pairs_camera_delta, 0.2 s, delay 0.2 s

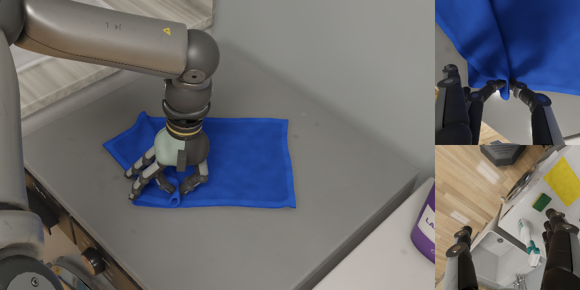R 271 328 360, -5 71 70, 1 -70 71, 126, tips 0 -75 145, 23 74 147, 0 74 147, -23 74 147. L -73 76 1024, -12 70 70, 99 7 10, 2, tips 0 10 145, 23 -89 140, 0 -10 147, -23 -77 145. Camera 1656, 5 -71 -70

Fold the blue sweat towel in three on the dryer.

R: position x=+0 y=+0 z=+0 rotation rx=+0.1 ry=+0.0 rz=+0.0 | L: position x=+0 y=+0 z=+1 grip=+6 thumb thumb_x=+0 thumb_y=+14 thumb_z=-1 index index_x=+0 index_y=-8 index_z=-6 middle middle_x=+0 middle_y=-11 middle_z=-1 ring ring_x=+0 ring_y=-18 ring_z=-10
